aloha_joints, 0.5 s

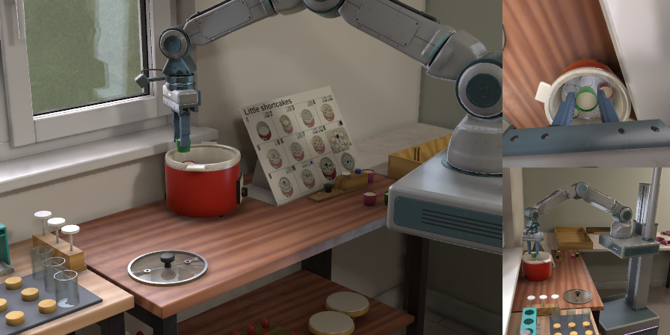R joints -3 59 17 58 -16 65 -39, 720 132 857, -1 1 -100, 85 -53 -1, 34. Torso joints 483. Base. Camera -368 1485 1343, 53 -79 -31, -83 -55 -1
[-0.057, 1.036, 0.300, 1.010, -0.276, 1.138, -0.678, 0.31, 0.483, 0.000, 0.000, 0.000]

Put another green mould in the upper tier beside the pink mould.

[-0.059, 1.092, 0.289, 1.026, -0.285, 1.064, -0.674, 0.29, 0.483, 0.000, 0.000, 0.000]
